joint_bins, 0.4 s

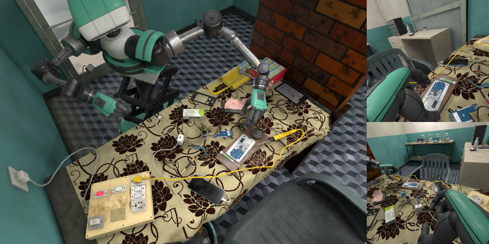R joints 101 6 -72 87 111 -57 22, 386 241 235, -59 32 -74, 40 91 7, 18, tips 17 23 106, 17 70 107, 7 44 74, -10 40 66, -21 39 59. L joints 89 146 -97 88 -17 51 128, 177 693 127, 40 -25 -88, -83 -51 -24, 59, tips 15 -10 125, 24 -84 126, 7 -84 126, -10 -40 66, -21 -39 59. Torso joints 132. Camera 799 755 937, -50 -30 -81, -44 90 -7

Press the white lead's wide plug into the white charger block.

116 115 110 137 114 130 101 42 128 127 128 128 126 128 128 128 128 128 128 128 128 128 128 103 128 134 168 147 130 120 158 128 128 128 128 128 128 128 128 128 128 128 128 128 128 128 129
